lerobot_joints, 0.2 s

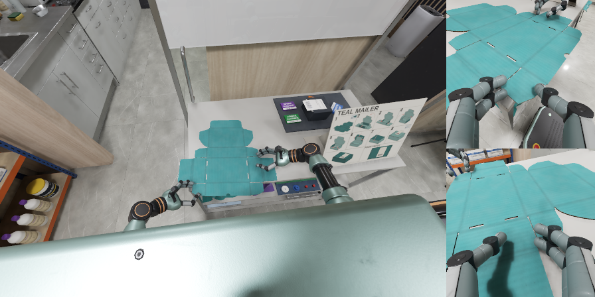R joints -2 24 75 84 -72 -6, 443 -231 25, 25 79 -56, 95 -31 -2, 40, tips 0 -29 145, 12 28 146, -12 27 147. L joints -30 6 104 65 -54 6, 330 100 24, 43 -71 -56, -85 -53 3, 40, tips 0 29 146, 12 -28 146, -12 -27 146. Torso joints 830. Base. Head -7 60. Camera 117 -9 754, 49 -6 -87, -12 -99 0
{"right_j1.pos": -1.9, "right_j2.pos": 24.4, "right_j3.pos": 75.2, "right_j4.pos": 83.9, "right_j5.pos": -72.2, "right_j6.pos": -5.6, "right_grip.pos": 32, "right_thumb_x.pos": 0.0, "right_thumb_y.pos": -29.3, "right_thumb_z.pos": 145.3, "right_index_x.pos": 11.5, "right_index_y.pos": 27.7, "right_index_z.pos": 146.4, "right_middle_x.pos": -11.5, "right_middle_y.pos": 27.5, "right_middle_z.pos": 147.0, "left_j1.pos": -30.3, "left_j2.pos": 6.4, "left_j3.pos": 104.5, "left_j4.pos": 65.4, "left_j5.pos": -54.3, "left_j6.pos": 6.1, "left_grip.pos": 32, "left_thumb_x.pos": 0.0, "left_thumb_y.pos": 29.2, "left_thumb_z.pos": 145.6, "left_index_x.pos": 11.5, "left_index_y.pos": -28.1, "left_index_z.pos": 146.4, "left_middle_x.pos": -11.5, "left_middle_y.pos": -27.5, "left_middle_z.pos": 146.5, "t1.pos": 829.8, "forward.pos": 0.0, "left.pos": 0.0, "turn_left.pos": 0.0, "pan.pos": -6.9, "tilt.pos": 60.3}

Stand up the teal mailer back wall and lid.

{"right_j1.pos": -4.8, "right_j2.pos": 22.9, "right_j3.pos": 79.0, "right_j4.pos": 82.0, "right_j5.pos": -72.1, "right_j6.pos": -4.2, "right_grip.pos": 30, "right_thumb_x.pos": 0.0, "right_thumb_y.pos": -29.2, "right_thumb_z.pos": 145.4, "right_index_x.pos": 11.5, "right_index_y.pos": 27.9, "right_index_z.pos": 146.4, "right_middle_x.pos": -11.5, "right_middle_y.pos": 24.5, "right_middle_z.pos": 146.0, "left_j1.pos": -35.1, "left_j2.pos": 9.8, "left_j3.pos": 106.5, "left_j4.pos": 69.8, "left_j5.pos": -52.3, "left_j6.pos": 3.4, "left_grip.pos": 32, "left_thumb_x.pos": 0.0, "left_thumb_y.pos": 29.5, "left_thumb_z.pos": 145.6, "left_index_x.pos": 11.5, "left_index_y.pos": -28.5, "left_index_z.pos": 146.6, "left_middle_x.pos": -11.5, "left_middle_y.pos": -26.9, "left_middle_z.pos": 146.5, "t1.pos": 829.7, "forward.pos": 0.0, "left.pos": -0.1, "turn_left.pos": 0.0, "pan.pos": -7.0, "tilt.pos": 60.3}
